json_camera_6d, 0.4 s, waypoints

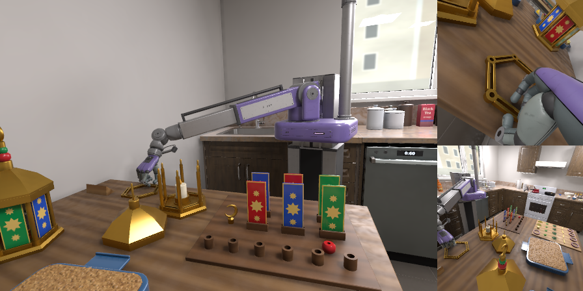R -294 179 1024, 6 98 18, -42 19 -89, 7, tips 17 29 104, 18 66 105, 6 37 87, -9 31 78, -19 33 71. Base. Camera 1200, -6 -98 -19
{"arm": {"position": [-0.294, 0.179, 1.024], "rotation": [0.907, 0.022, -0.421, -0.417, 0.192, -0.888], "gripper": 0.007, "thumb": [0.017, 0.029, 0.104], "index": [0.018, 0.066, 0.105], "middle": [0.006, 0.037, 0.087], "ring": [-0.009, 0.031, 0.078], "little": [-0.019, 0.033, 0.071]}, "base": [0.000, 0.000, 0.000]}

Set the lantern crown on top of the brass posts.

{"arm": {"position": [-0.294, 0.186, 1.026], "rotation": [0.910, 0.023, -0.414, -0.411, 0.189, -0.892], "gripper": 0.005, "thumb": [0.017, 0.032, 0.104], "index": [0.018, 0.064, 0.105], "middle": [0.006, 0.037, 0.087], "ring": [-0.009, 0.032, 0.078], "little": [-0.018, 0.033, 0.071]}, "base": [0.000, 0.000, 0.000]}
